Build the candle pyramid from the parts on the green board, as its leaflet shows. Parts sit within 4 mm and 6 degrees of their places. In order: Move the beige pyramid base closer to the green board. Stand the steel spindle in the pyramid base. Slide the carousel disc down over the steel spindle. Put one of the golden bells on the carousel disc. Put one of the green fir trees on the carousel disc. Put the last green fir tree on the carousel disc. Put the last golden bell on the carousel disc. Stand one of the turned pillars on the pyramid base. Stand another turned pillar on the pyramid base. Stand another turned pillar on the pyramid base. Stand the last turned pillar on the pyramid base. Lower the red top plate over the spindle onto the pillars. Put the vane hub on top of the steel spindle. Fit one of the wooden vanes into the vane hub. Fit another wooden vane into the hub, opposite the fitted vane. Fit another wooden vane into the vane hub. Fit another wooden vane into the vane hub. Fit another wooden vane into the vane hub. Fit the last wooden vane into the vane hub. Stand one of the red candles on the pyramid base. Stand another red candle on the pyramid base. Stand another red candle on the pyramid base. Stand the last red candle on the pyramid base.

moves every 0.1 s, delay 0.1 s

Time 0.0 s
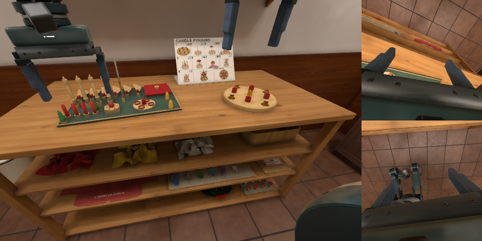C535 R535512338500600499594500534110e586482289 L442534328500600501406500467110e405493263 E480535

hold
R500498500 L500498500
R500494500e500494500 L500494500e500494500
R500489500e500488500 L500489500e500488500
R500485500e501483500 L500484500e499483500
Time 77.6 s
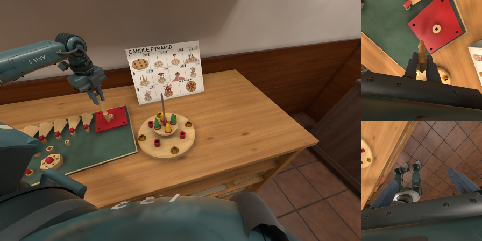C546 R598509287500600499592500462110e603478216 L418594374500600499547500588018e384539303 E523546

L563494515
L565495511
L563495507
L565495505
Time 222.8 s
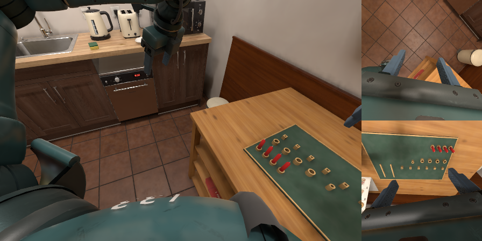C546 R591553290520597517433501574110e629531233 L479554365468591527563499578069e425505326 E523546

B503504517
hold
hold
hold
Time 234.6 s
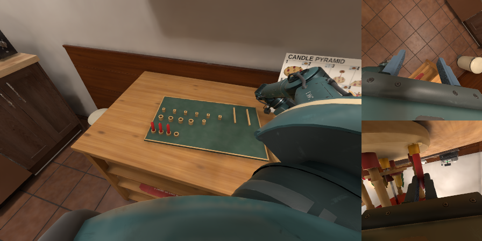C546 R634614358571529436567501574013e582553334 L376553288460591488468499595069e380505222 E466546

hold
R501502499
R501502498
R500502497
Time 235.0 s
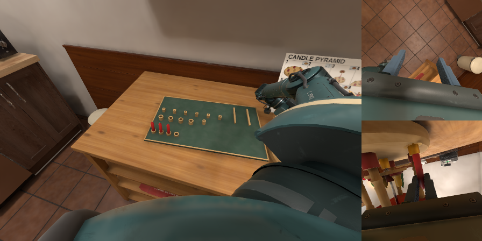C546 R634614358571529436567500574013e583553334 L376553288460591488468499595069e380505222 E466546

hold
R500501498
R499501499
R498501500
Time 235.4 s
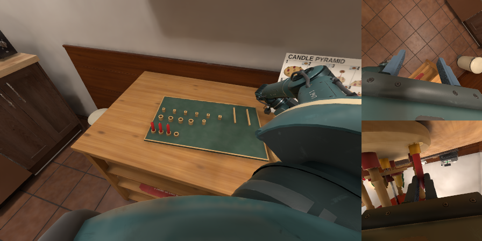C546 R634614357571529436567500574013e584552334 L376553288460591488468499595069e380505221 E466546

hold
R497502502
hold
R496502503
R496502504
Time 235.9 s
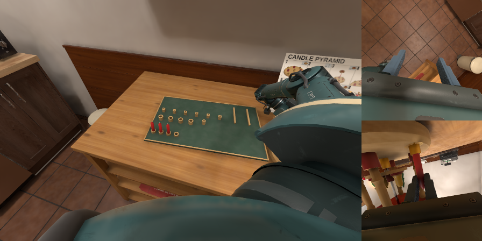C546 R633614357571528436567500574013e583553334 L376553288460591488468499595069e380505222 E466546

R497502505
R500502503
R502502502
R503502501
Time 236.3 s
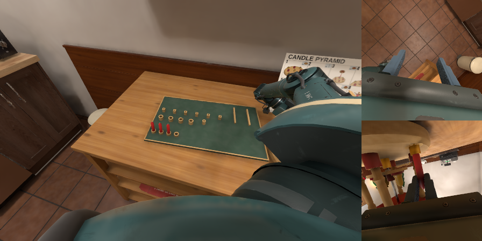C546 R633614358571529436567501574013e582554334 L376553288460591488468499595069e380505222 E466546

R504502499
R504502499
R504502499
R504502498
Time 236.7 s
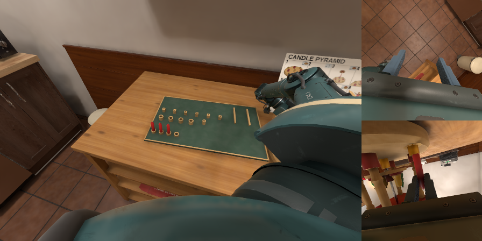C546 R634614358571529436567501574013e582554334 L376553288460591488468499595069e380505222 E466546

R503502497
hold
R501501498
R500502498
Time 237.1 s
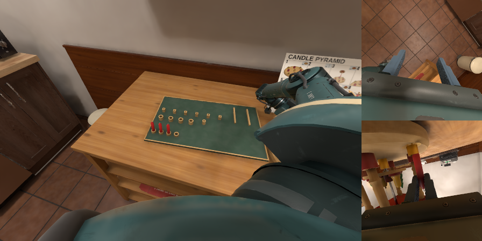C546 R634614358571529436567500574013e583553334 L376553288460591488468499595069e380505222 E466546

R500502498
R500501498
R499501498
R498501498
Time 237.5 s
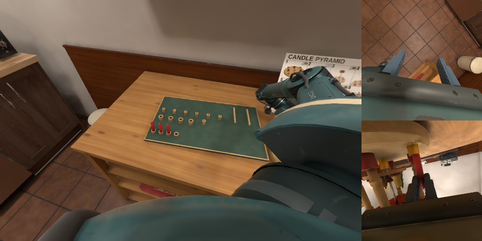C546 R634614357571529436567500574013e583553334 L376553288460591488468499595069e380505221 E466546

hold
R500501500
R501502501
hold
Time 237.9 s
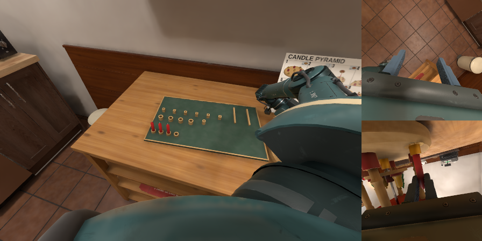C546 R634614356571529436567501574013e584552333 L376553288460591488468499595069e380505221 E466546

R500502501
hold
R499502501
R499503500500500500500
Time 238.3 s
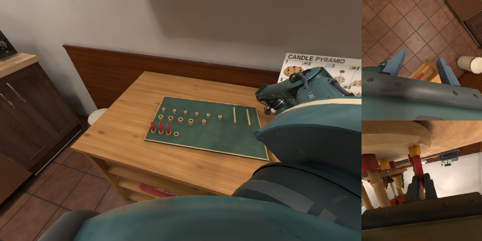C546 R634615357571529436567501574013e583553334 L376553288460591488468499595069e380505222 E466546

hold
R500501500499500500500
R500501500
hold
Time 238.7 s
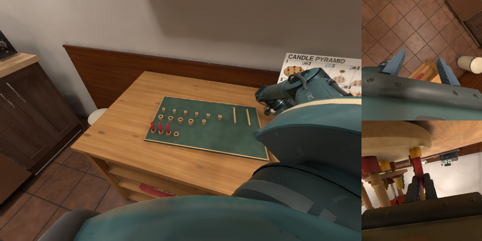C546 R634615356571528435567501574013e582554334 L376553288460591488468499595069e380505221 E466546

R500501500
R500502500
hold
R500501500
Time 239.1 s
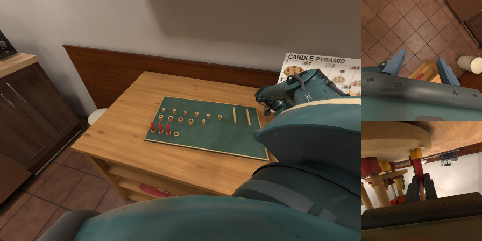C546 R634616356571528435567501574013e582555334 L376553288460591488468499595069e380505221 E466546

R500501500
R500502500
hold
R500501500
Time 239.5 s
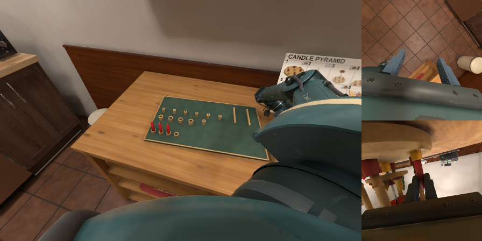C546 R634617356571528435567501574013e581555334 L376553288460591488468499595069e380505221 E466546

R500501500
R500502500
hold
R500502500
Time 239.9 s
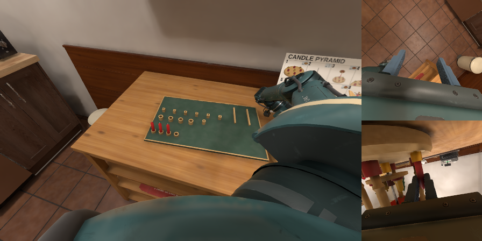C546 R634617356571528435567501574013e581556334 L376553288460591488468499595069e380505221 E466546

hold
R500502500
hold
R500502500
